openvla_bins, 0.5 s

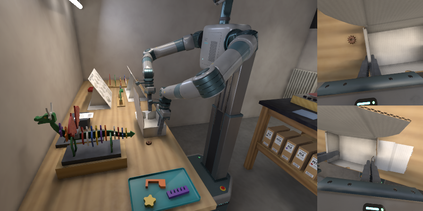R -64 28 1190, 3 98 18, -29 -16 94, 4. L 3 166 1024, -17 92 36, -30 -40 87, 9. Base. Camera 1478, 4 -91 -40

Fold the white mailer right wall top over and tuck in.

127 125 128 128 128 128 14 128 128 128 128 128 128 10 128 128 128
